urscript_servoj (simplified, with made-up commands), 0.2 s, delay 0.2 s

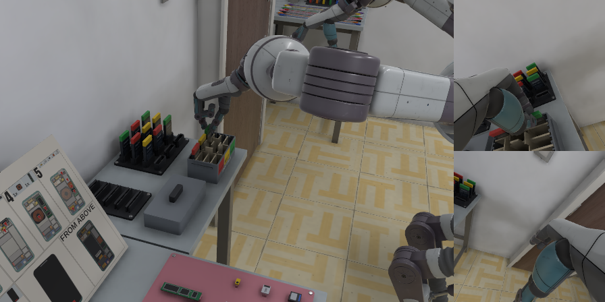R joints 140 36 -81 130 72 -98 91, 601 -5 240, 0 0 -100, 100 0 0, 119, tips 21 -14 152, 30 130 154, 6 130 155. L joints -15 118 44 119 55 -66 91, 747 366 102, 9 4 -99, -90 -42 -10, 0, tips 21 -46 153, 24 -70 155, 9 -55 79. Torso joints 286. Base. Camera 84 1313 738, 45 -72 -53, -83 -55 4
right: servoj([2.4377, 0.6311, -1.4149, 2.2605, 1.2635, -1.7073, 1.5835])
right: rq_move(0)
right: set_thumb([0.021, -0.014, 0.152])
right: set_index([0.030, 0.130, 0.154])
right: set_middle([0.006, 0.130, 0.155])
left: servoj([-0.2667, 2.0623, 0.7631, 2.0808, 0.9552, -1.1523, 1.5838])
left: rq_move(255)
left: set_thumb([0.021, -0.046, 0.153])
left: set_index([0.024, -0.070, 0.155])
left: set_middle([0.009, -0.055, 0.079])
set_torso([0.286])
set_base([0.000, 0.000, 0.0000])

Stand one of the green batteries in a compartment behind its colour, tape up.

right: servoj([2.4372, 0.6306, -1.4153, 2.2597, 1.2633, -1.7069, 1.5832])
left: servoj([-0.2793, 2.0641, 0.7579, 2.0798, 0.9391, -1.1438, 1.5966])
left: set_thumb([0.022, -0.051, 0.152])
left: set_index([0.025, -0.065, 0.154])
